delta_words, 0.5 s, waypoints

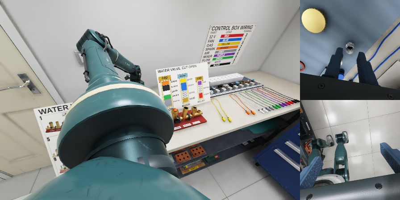R 355 165 -259, 0 100 0, 33 0 -95, 110. L -95 467 624, 1 100 -1, 78 0 62, 28. Base. Head 71 38. Camera 533, 0 62 79, 100 0 0

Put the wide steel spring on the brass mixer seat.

R right 0 L left 1 down 30 away 1 tipaway 0 B500500500
